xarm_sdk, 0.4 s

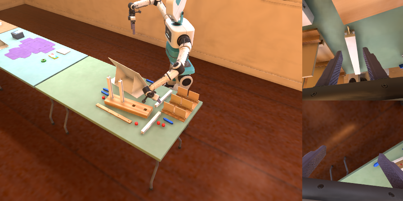R 429 -401 364, 0 0 -100, 0 100 0, 128. L 347 455 65, -42 -39 -82, 67 -74 1, 50. Base. Camera 694 1839 1334, -15 -73 -66, -98 20 1
right.set_servo_cartesian([429.1, -400.7, 363.9, -179.9, 0.0, -180.0])
right.set_gripper_position(850)
left.set_servo_cartesian([346.9, 455.3, 65.4, 179.6, 35.1, 41.9])
left.set_gripper_position(335)
base.move(0.0, 0.0, 0.0)

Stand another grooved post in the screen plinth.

left.set_servo_cartesian([326.9, 438.2, 28.1, 180.2, 35.1, 42.2])
base.move(-0.1, 0.0, 0.0)
